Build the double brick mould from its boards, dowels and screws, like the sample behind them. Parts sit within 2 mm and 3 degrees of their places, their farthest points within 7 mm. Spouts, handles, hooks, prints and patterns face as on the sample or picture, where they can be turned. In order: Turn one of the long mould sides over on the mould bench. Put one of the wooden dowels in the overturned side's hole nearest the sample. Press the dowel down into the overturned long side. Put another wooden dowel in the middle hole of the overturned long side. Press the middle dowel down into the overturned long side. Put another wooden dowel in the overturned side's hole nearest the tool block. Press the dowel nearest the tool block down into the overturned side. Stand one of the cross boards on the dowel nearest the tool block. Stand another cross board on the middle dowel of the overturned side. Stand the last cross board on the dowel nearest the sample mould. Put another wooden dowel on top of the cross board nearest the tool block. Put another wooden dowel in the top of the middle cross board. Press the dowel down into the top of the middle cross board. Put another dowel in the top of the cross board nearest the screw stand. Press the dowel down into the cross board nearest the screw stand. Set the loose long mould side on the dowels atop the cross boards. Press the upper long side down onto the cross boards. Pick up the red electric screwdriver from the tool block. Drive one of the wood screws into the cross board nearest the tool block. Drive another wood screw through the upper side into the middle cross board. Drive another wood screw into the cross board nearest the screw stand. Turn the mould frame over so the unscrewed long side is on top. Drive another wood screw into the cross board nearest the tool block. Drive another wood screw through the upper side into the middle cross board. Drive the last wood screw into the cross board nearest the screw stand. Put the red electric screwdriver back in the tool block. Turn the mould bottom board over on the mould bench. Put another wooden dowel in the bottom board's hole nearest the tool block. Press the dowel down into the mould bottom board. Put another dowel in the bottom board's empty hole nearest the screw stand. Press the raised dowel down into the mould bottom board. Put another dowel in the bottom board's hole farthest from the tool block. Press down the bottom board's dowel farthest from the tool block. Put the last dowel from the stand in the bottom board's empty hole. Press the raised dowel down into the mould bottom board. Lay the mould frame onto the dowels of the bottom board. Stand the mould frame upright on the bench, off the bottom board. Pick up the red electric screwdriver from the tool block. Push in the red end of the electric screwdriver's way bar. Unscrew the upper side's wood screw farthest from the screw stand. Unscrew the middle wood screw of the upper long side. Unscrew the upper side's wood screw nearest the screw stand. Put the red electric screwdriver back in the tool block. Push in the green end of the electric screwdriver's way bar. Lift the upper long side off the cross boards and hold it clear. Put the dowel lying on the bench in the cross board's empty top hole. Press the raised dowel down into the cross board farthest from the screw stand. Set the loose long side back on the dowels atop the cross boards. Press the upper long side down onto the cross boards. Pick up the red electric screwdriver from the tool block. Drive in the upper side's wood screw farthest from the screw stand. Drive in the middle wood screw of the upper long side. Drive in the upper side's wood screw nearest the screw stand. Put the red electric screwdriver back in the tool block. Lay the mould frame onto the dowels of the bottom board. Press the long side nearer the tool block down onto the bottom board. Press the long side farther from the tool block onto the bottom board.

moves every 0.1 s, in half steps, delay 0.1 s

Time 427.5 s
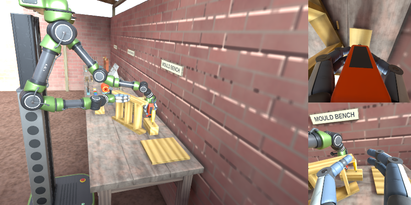C519 R458605579593496537537500407036t500473645i512526647m488526646e344590492 L502653634500600500595500532036t500526644i512474646m488474646e401579623

L498496500
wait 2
L498498500t500483494i500514496m500514496
Lt500501500i500501500m500501500
Lt500501500i500499500m500499500
Lt500502500i500497500m500497500
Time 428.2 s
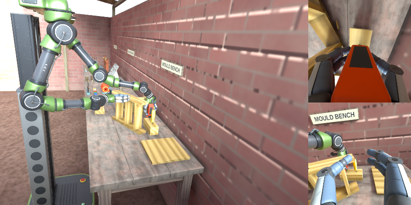C519 R458605579593496537537500407036t500473645i512526647m488526646e344590492 L502654634500600500595500533037t500527644i512473646m488473646e401579623

Lt500503500i500497500m500497500
Lt500508500i500492500m500492500
Lt500516501i500485500m500485500
Lt500513501i500487500m500487500
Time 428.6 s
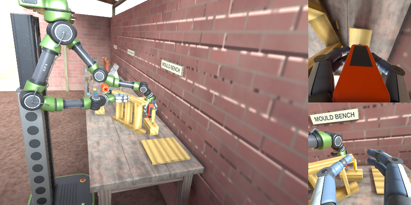C519 R458605579593496537537500407036t500473645i512526647m488526646e344590492 L502653634500600500595499533045t500531644i512469646m488469646e401578623

Lt500509501
hold
hold
hold
hold
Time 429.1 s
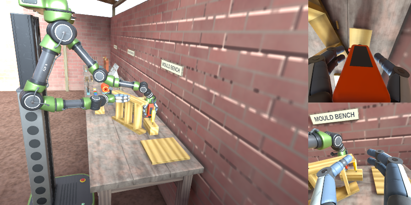C519 R458605579593496537537500407036t500473645i512526647m488526646e344590492 L502653634500600500595500533071t500545646i512457646m488457646e401578623

hold
L496488500
L496468500
L498440500
L498416498
L498396498
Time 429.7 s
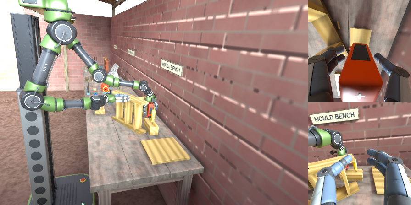C519 R458605579593496537537500407036t500473645i512526647m488526646e344590492 L502649634500600500595499533071t500545646i512456646m488457646e400579623

L498380498
L498370500500502502500
L498366500
L498366500
